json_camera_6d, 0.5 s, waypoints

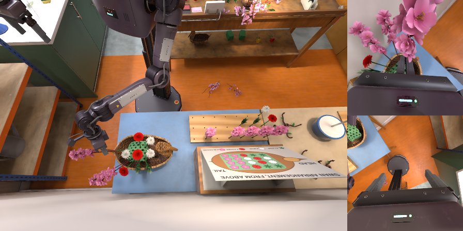R -523 -303 593, 1 38 93, -92 -36 16, 110. L -330 176 765, 9 75 65, -56 -50 66, 2. Base. Camera 960, -2 -38 -92
{"right": {"position": [-0.523, -0.303, 0.593], "rotation": [-0.390, 0.854, -0.345, -0.921, -0.357, 0.159], "gripper": 0.110}, "left": {"position": [-0.330, 0.176, 0.765], "rotation": [-0.826, 0.425, -0.372, -0.557, -0.504, 0.660], "gripper": 0.002}, "base": [0.000, 0.000, 0.000]}

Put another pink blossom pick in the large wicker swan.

{"right": {"position": [-0.524, -0.302, 0.593], "rotation": [-0.390, 0.854, -0.345, -0.921, -0.357, 0.158], "gripper": 0.110}, "left": {"position": [-0.327, 0.204, 0.792], "rotation": [-0.826, 0.426, -0.368, -0.554, -0.498, 0.667], "gripper": 0.000}, "base": [0.000, 0.000, 0.000]}
